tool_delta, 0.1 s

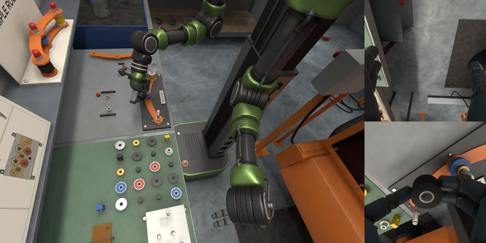R -110 604 487, -1 100 1, 30 0 96, 31, tips 0 -24 128, 12 24 131, -12 23 131. L 255 606 30, -1 100 -9, 99 2 13, 126, tips 0 75 145, 12 -74 147, -12 -74 147. Base. Camera 702, 10 84 53, 99 -12 0

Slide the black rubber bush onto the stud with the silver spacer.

R441480493500499500485t500505498i500496498m500495498 L500500500 B500500500
